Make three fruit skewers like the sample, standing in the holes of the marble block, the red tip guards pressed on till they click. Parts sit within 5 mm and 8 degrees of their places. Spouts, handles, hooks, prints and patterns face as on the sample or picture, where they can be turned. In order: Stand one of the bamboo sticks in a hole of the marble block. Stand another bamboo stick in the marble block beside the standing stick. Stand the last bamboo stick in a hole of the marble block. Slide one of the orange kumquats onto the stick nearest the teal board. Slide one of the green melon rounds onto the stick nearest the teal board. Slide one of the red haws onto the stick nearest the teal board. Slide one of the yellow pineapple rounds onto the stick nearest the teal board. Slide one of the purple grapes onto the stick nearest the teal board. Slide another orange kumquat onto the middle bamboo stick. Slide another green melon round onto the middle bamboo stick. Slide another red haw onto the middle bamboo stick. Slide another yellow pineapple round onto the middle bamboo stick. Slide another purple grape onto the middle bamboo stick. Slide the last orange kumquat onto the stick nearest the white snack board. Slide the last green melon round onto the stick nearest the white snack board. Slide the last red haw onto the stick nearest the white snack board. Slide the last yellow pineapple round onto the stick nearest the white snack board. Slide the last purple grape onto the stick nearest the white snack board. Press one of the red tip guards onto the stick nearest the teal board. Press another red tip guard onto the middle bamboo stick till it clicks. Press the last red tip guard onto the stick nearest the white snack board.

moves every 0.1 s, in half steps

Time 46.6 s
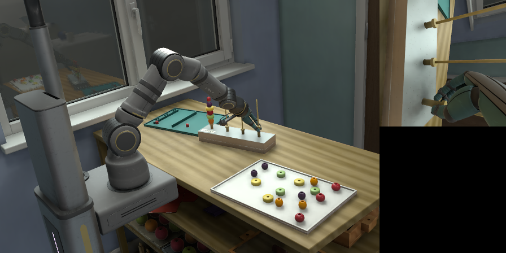C522 R546668641555582487518503598005t512530605i520549605m505547606e472579579

hold
R501508498
R501516498
R501524498
R500522500
R502516501
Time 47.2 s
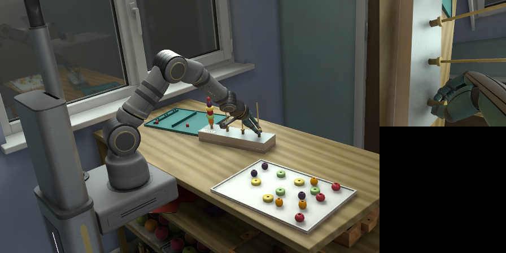C522 R546671641555582487518503598005t512530605i520549605m505547606e475580578

R500508500
R500504500
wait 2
R501498498t500503499i500499500m500498499
R501496498t500501500i500501500m500499500
Rt500499500m500501500
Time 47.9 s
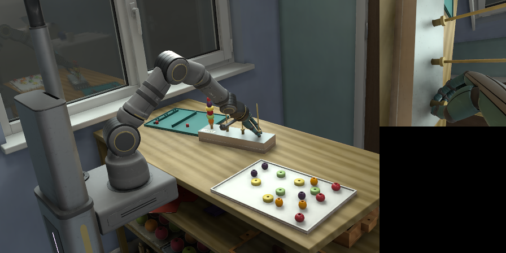C522 R546672641555582487518503598006t512529605i520549605m505548606e475581578

Rt500498500i500502500m500502500
R500498500t500498500i500503500m500503500
R500494500t500497500i500503500m500503500
R500480500t500492500i500508500m500509500
R497462501t500488499i500513500m500513499
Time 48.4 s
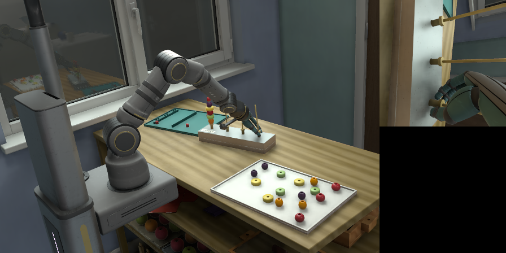C522 R546671641555582487518503598015t512525605i520553605m505552606e474580578

R496434500t500487499i500514500m500515499
R495408502i500509500
R495382502m500505500
R495368502e410458530
R496362495503504504500
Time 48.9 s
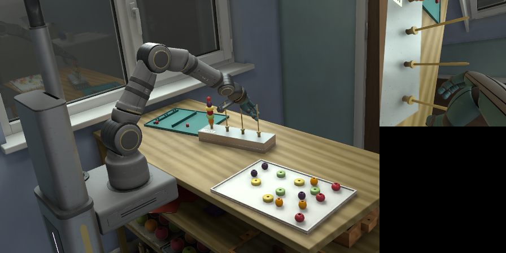C522 R545651642555582487518503598041t512513604i520566605m505567605e460572583

R503370486506508506500
R526402450510516510500
R549444413514524515500
R569480385517528519500
R576498377518528521500
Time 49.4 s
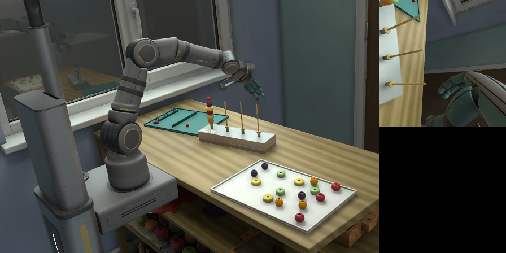C522 R551633630547588488529497596042t512512604i520566605m505567605e455568580

R576512377518528521500
R573520378519528520500
R570530376519528520500
R563534375519528520500e556530479
R555538373519528520500
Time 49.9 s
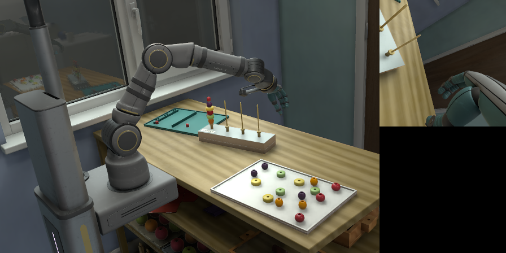C522 R566637604530595493549491587042t512512604i520566605m505567605e467573574

R548540371519530520500
R535544368519530520500
R524546367518528521500
R513550367519528520500
R501550368519528520500
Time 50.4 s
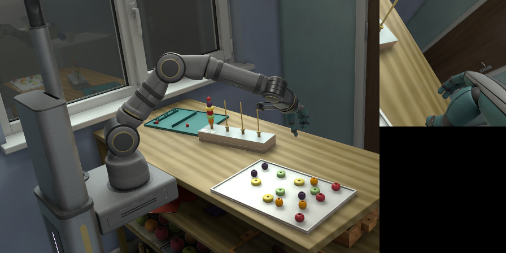C522 R573647576514599501568489573042t512512604i520566605m505567605e477579566

R489552368519528520500
R481550367518528521500
R474550371518528521500
R470550370518528521500
R466550373519528520500
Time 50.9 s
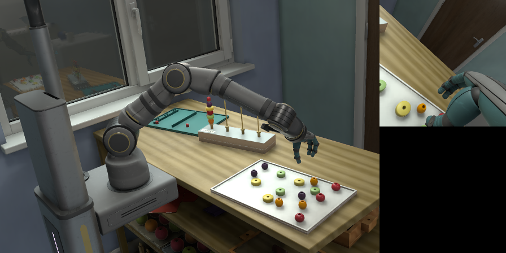C522 R569658548501599514583492555042t512512604i520566605m505567605e482585555

R464552372517528519500
R468556381517528519500e520546445
R474558396515526518500e522554448
R483558424513520514500
R490552453508514509500
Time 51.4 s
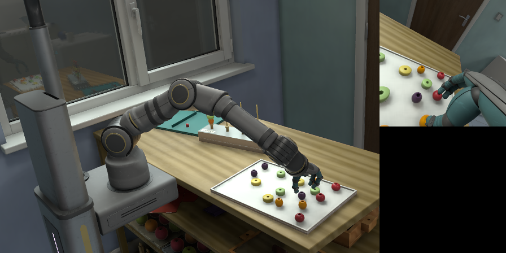C522 R562670524491596527593498538042t512512604i520566605m505567605e486595543

R496534479506508506500
hold
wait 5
R501498503
hold
hold
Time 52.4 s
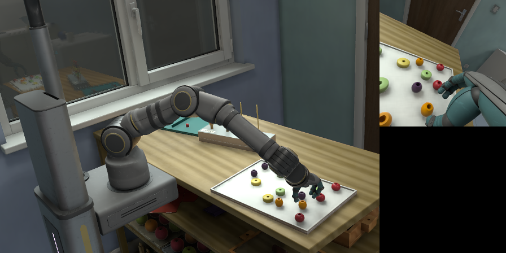C522 R562674522490595530594499534042t512512604i520566605m505567605e487598541

R497516505t501505500i500495500m500495500
R496532511499500502500
R495540513t500505500i500495500m500495500
R498534512t500504500i500495500m500495500
R498522508i500496500m500495500
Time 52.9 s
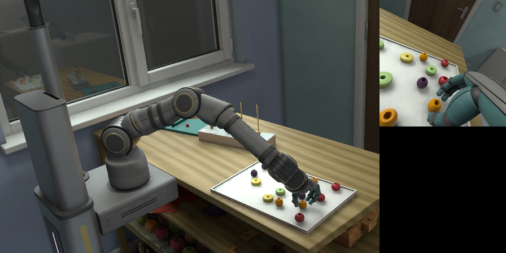C522 R561680524489595529594500534029t513518604i520560605m505560605e488599541

Rt500503500i500496500m500495500
R499504502t500503500i500495500m500495500
R499502502t500503500m500495500
Rt500503500i500495500m500495500
Rt500503500i500495500m500495500
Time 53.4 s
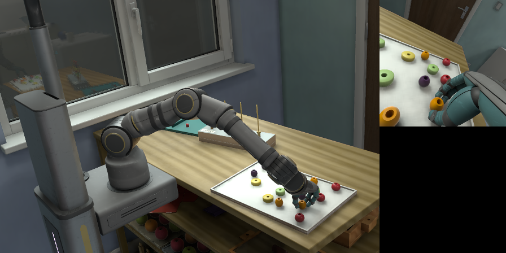C522 R561681524489595529594500534020t513521604i520554605m505553605e488600541

Rt500498500i500495500m500499500
Rt500503499i500499499m500499499
Rt501509498i499498499m500497498
R500496500t501514497i499497498m500495497
R501482503t501509498i499497499m500496498
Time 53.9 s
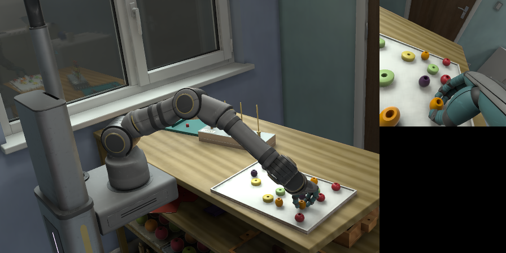C522 R561681524489595529594500534017t513523604i520553605m506552604e488600541

R499466506t500509499i500496499m500495499
R497452526t500508498i500495499
R492444551t500509498
R488444583500496500500t500510498m499495498
R485444604500490500500
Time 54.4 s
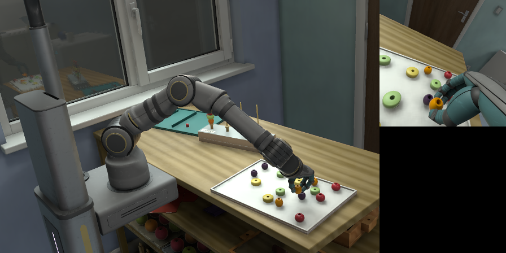C522 R559671533489595529594500535016t513523604i520552605m505551605e485591546

R485446620500486500500t501512497i499494498m499494497
R486448627500486500500t501513496m500493497
R485448632500486500500
R483450633500486500500t501514496i499493498e462456559
R483448633500484500500
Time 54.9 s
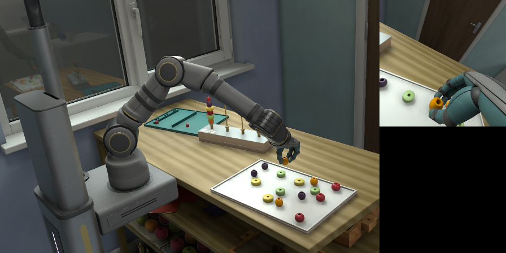C522 R556661558487595528590500544015t513523604i520552605m506551605e477579558

R481450632500484500500
R477450631502486501500
R475450630502486501500
R470450630502486501500
R469450629500486500500
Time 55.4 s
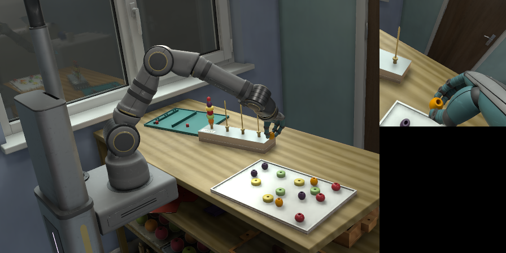C522 R550649589483595526584500554015t513523604i521551605m506551605e468572567

R464454629500486500500
R460454629500484500500
R456456627500484500500
R452458627502484501500
R450460626502486501500
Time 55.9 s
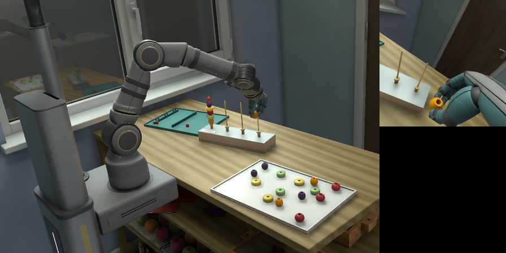C522 R541640616481595524578500563015t513523604i521551605m506551605e460568572

R447464626502486501500
R445466627500486500500
R443472626500486500500
R441480625500486500500
R441488625500486500500
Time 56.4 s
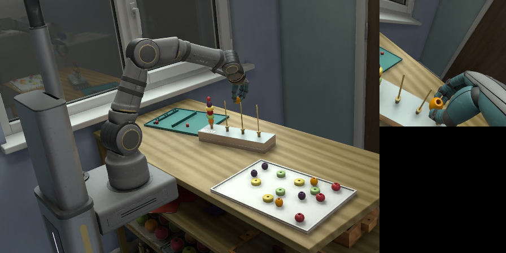C522 R529634640478595522571500570015t513523604i521551605m506551605e455567578

R444498620500486500500
R449504611500488500500
R462510589502490501500e500516541
R473514565502492501500
R487512536
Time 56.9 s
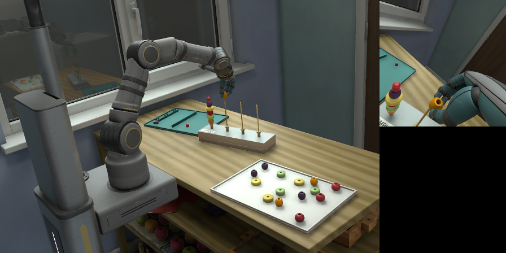C522 R518635663476595520565500576015t513523604i521551605m506551605e455570586

hold
hold
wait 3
R502500497
hold
hold
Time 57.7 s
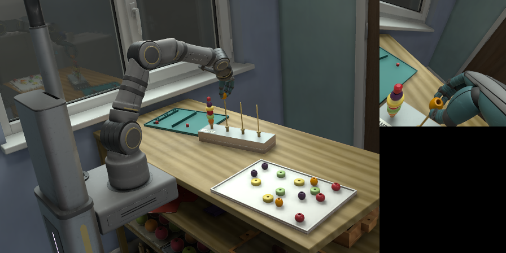C522 R518636664476595520564500577015t513523604i521551605m506551605e455571587

hold
R504502497
R504506497t502514496i498493498m499493498
R504512497
R504514497
R501518498t502515496
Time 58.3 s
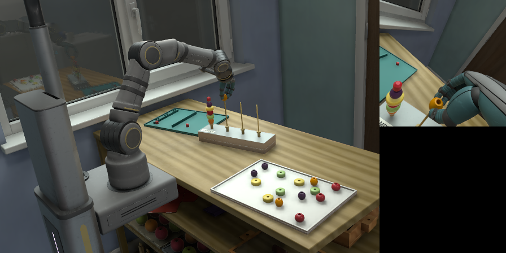C522 R519638664476595520564500576015t514523604i520552605m505550605e455571587

R501526498
R501548498
R501572498
R500590500
R501598498t499514496
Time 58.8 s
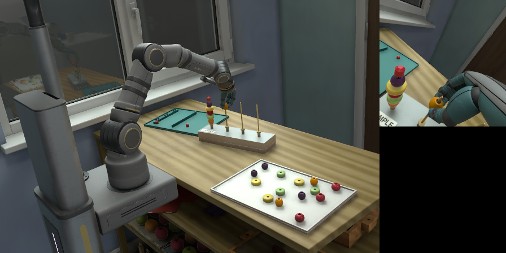C522 R519649664476595520564500577015t515523604i520552605m505550605e458573589

R500600500
R501598498
R500580500
R500556500
R500530500
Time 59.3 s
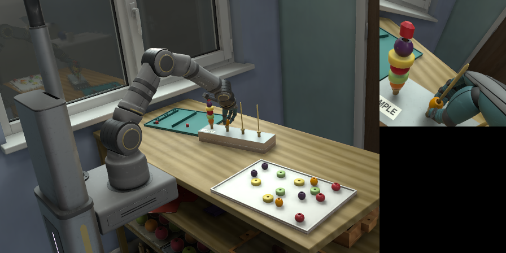C522 R519665664476595520564500577015t515523604i520552605m505550605e465579591

hold
Rt498514496
hold
hold
R501502498t499509498i499495499m500496499
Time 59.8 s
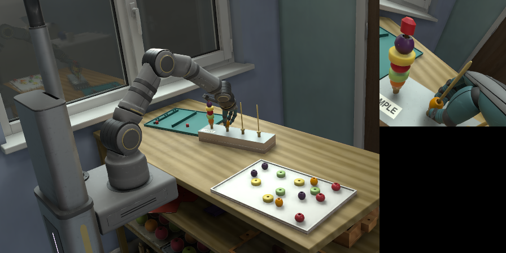C522 R519666664476595520564500576015t514523604i520552605m505550605e465579591

R501498498t500502500i500499500m500499500
R500496500t500499500i500501500m500501500
R500492500t500499500i500502500m500501500
R501478498t500499500i500502500m500502500
R504462497t500498500i500503500m500502500
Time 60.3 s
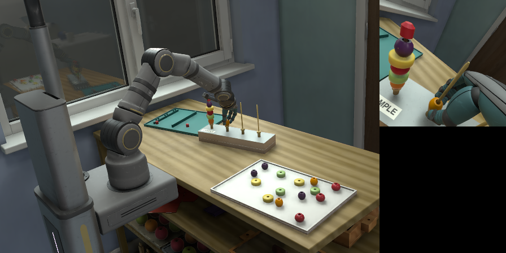C522 R519664664476595520564500576020t514521605i520554606m505552606e464579591

R504440497t500494499i500507499m500510499
R504424497t499488499i500512499m500515499
R504404497t499488500i500513500m500515500
R502392497500498500500t499493500
R504380493
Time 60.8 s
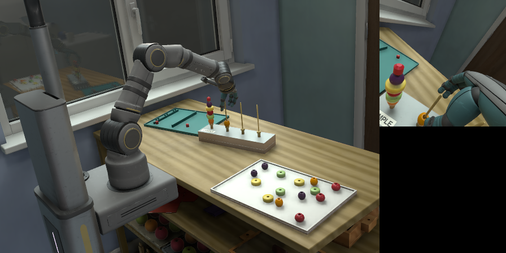C522 R519646663476595520564500577047t513509604i520568605m505569606e459573588

R508374482500496500500i500502500
R525386452
R540410421499496502500
R557448394
R566480383500496500500e518498471
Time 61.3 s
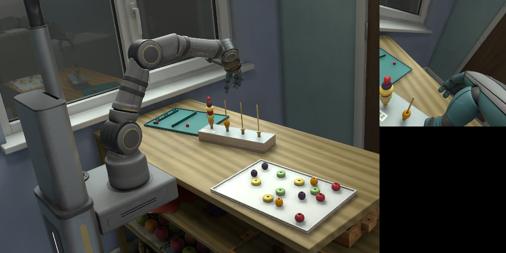C522 R526626650475595519562500578048t513509604i520570605m505569606e456569582

R569510378500496500500
R567526377
R564538378500496500500
R560544378
R555550377500496500500
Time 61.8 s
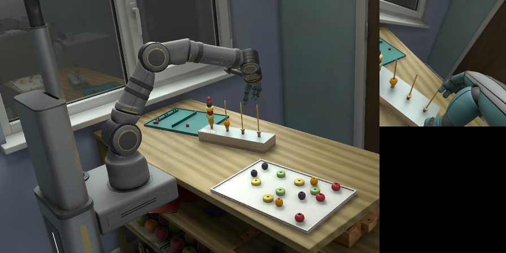C522 R540632624475595519560500580048t513509604i520570605m505569606e463571576

R549552376
R542556377498496499500
R537558376498496499500
R531558375
R525560374500496500500
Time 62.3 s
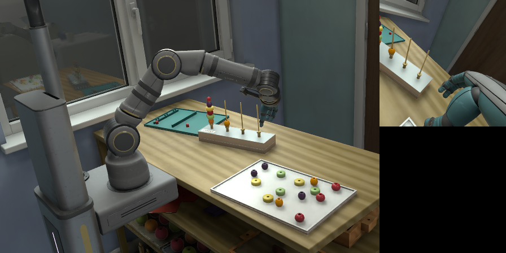C522 R548643600475595518558500581048t513509604i520570605m505569606e473576569

R517560372
R512562373500496500500
R508562371e539538460
R505562372
R503562373500496500500
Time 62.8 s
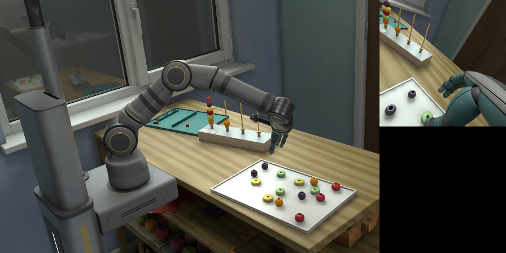C522 R551658570475595518556500583048t513509604i520570605m505569606e481583560

R502564375
R501566384500496500500
R501566397
R500562427497498501500
R499554453
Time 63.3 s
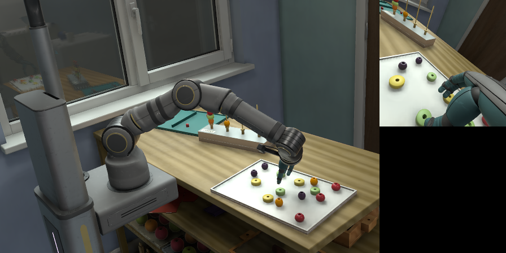C522 R552671547474595517554500584048t513509604i520570605m505569606e488595549

R497534480
hold
R498504499
R500500500
hold
R499502502t500504501i500497500m500497500
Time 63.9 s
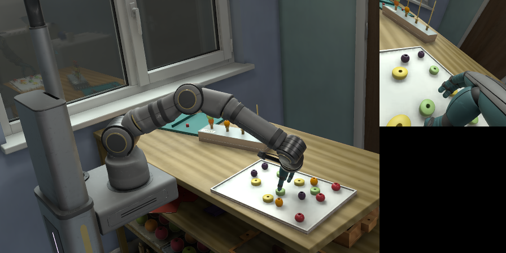C522 R551675546474595516554500584048t513509604i520570605m505569606e489598547

R496516507t500506501i500495500m500495500
R492532509t500506500i500495500m500495500
R490538510i500495500m500494500
R491534508t500504500i500495500m500494500
R493522505t500504500i500495500m500494500
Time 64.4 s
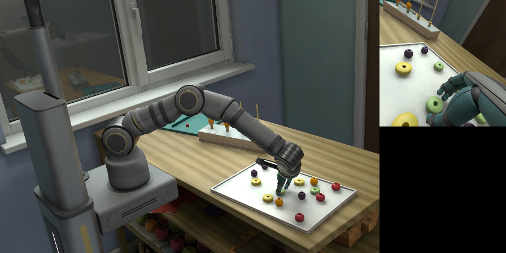C522 R550681547474595516554500584033t513516605i520562605m505561606e490599547

R496514503t500504500i500495500m500494500
R499506502t500505500i500495500m500494500
Rt500505500i500495500m500494500
R500502500500498500500t499500500i500497500m500494500
R498502499t500503499m500498499
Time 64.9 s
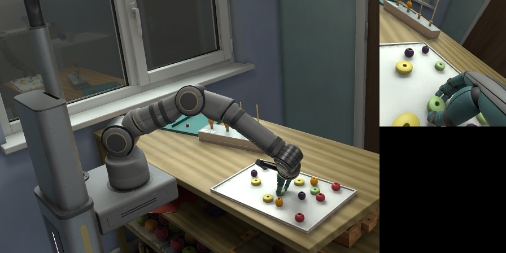C522 R550682548474595517554500584026t513518605i520557606m505556606e490599547

Rt501509498i499496499m500496498
Rt501515496i499494498m500494497
Rt501515496m500493497
R500498500i499493498m500493497
R500484500t501513497
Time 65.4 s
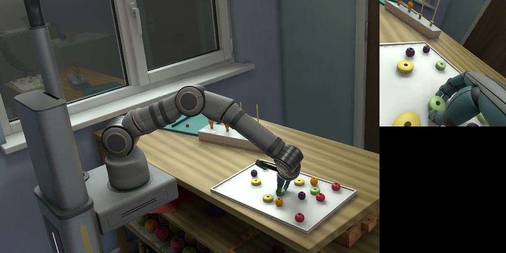C522 R549682547474595516554500584022t513521604i520556605m506555605e490600547

R500466504m499493498
R495450525t501511498i499494499m499494499
R493442549500502500500t501509498i500495499m499495499
R490440579
R490438600500504500500m500495498e469438556
